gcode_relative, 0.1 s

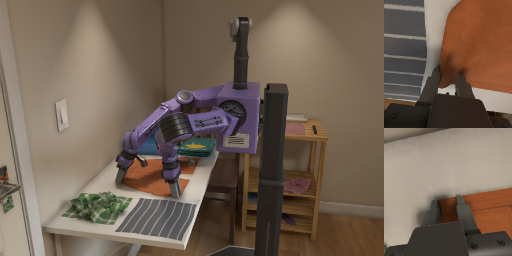R 578 143 799, 38 0 -93, 0 -100 0, 32. L 285 227 796, -17 -1 -99, 0 -100 1, 31. Base. Camera -62 1535 1526, 20 -93 -31, -98 -21 0

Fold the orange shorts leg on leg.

T1 G91 G1 X0.0 Y0.1 Z0.0 A-0.2 B-0.1 C-0.2 S31.7
T2 G91 G1 X0.0 Y-0.4 Z0.0 A0.0 B-0.2 C-0.1 S31.0
